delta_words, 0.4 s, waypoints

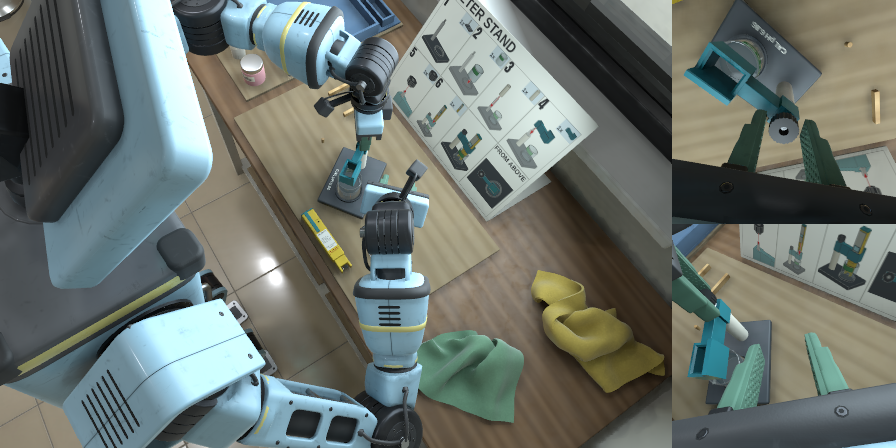R 131 809 402, 19 67 72, 97 0 -25, 40. L 69 821 516, 1 100 0, -6 0 100, 34. Base. Camera 965, 1 93 37, 100 -1 0

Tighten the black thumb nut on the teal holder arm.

L down 1 ccw 48
